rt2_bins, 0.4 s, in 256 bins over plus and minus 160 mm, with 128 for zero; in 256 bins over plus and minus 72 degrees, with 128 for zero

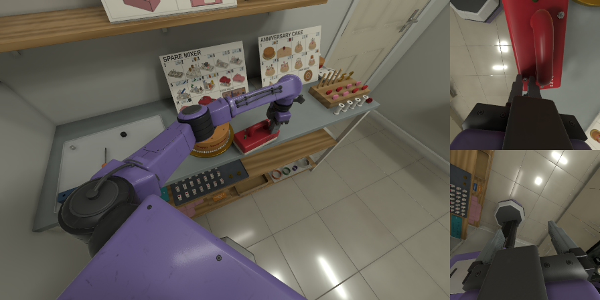R 341 -319 375, 0 0 -100, 0 -100 0, 94. L 641 105 87, 0 0 -100, 74 67 0, 14. Base. Head 31 55. Camera 112 37 624, 49 29 -82, 52 -86 0

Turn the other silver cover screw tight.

0 128 128 128 128 128 128 0 128 127 128 128 128 216 217 128 128 128 128 128
